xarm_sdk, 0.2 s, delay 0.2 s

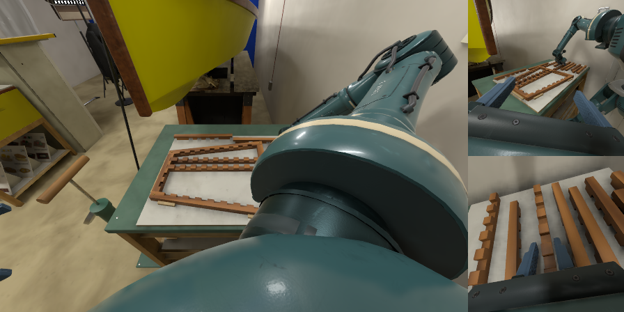R 63 -612 38, -61 -46 -65, -60 80 0, 30. L 446 97 216, -25 -97 -7, -94 26 -21, 110. Base. Head -53 43. Camera 79 -66 494, 44 -58 -69, -80 -60 0
right.set_servo_cartesian([62.6, -611.9, 38.5, -180.0, -49.7, -143.2])
right.set_gripper_position(233)
left.set_servo_cartesian([445.9, 97.1, 216.4, -108.5, -77.3, -176.2])
left.set_gripper_position(850)
base.move(0.0, 0.0, 0.0)
head.move(-53.0, 43.4)

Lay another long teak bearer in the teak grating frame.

right.set_servo_cartesian([62.8, -611.8, 38.5, -180.7, -49.7, -142.6])
right.set_gripper_position(1)
